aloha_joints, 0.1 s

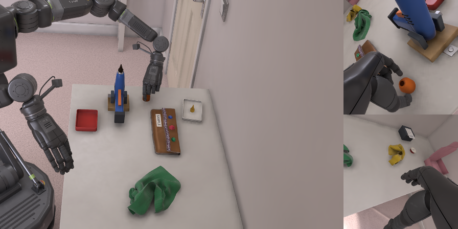R joints 97 28 -71 82 -118 88 -130, 603 -120 302, 0 0 -100, 100 0 0, 96, tips 15 -12 123, 21 106 124, 4 106 125, -13 107 122, -28 104 102. L joints 90 79 -114 64 143 -65 -97, 398 548 31, 0 0 -100, -47 88 0, 27, tips 15 -18 124, 16 -76 126, 6 -43 67, -10 -42 59, -22 -41 53. Torso joints 280. Base. Camera 1340 -702 1316, -40 63 -66, 77 63 13
[1.578, 1.383, -1.992, 1.111, 2.492, -1.143, -1.701, 0.28, 0.015, -0.018, 0.124, 0.016, -0.076, 0.126, 0.006, -0.043, 0.067, -0.010, -0.042, 0.059, -0.022, -0.041, 0.053, 1.701, 0.484, -1.245, 1.438, -2.065, 1.543, -2.263, 1.00, 0.015, -0.012, 0.123, 0.021, 0.106, 0.124, 0.004, 0.106, 0.125, -0.013, 0.107, 0.122, -0.028, 0.104, 0.102, 0.280, 0.000, 0.000, 0.000]

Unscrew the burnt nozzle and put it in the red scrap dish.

[1.672, 1.408, -1.936, 1.135, 2.386, -1.319, -1.702, 0.28, 0.015, -0.017, 0.124, 0.015, -0.076, 0.126, 0.006, -0.043, 0.073, -0.010, -0.040, 0.064, -0.022, -0.040, 0.056, 1.701, 0.484, -1.245, 1.438, -2.065, 1.543, -2.263, 1.00, 0.015, -0.012, 0.123, 0.021, 0.106, 0.124, 0.004, 0.106, 0.125, -0.013, 0.107, 0.122, -0.028, 0.104, 0.102, 0.280, 0.000, 0.000, 0.000]
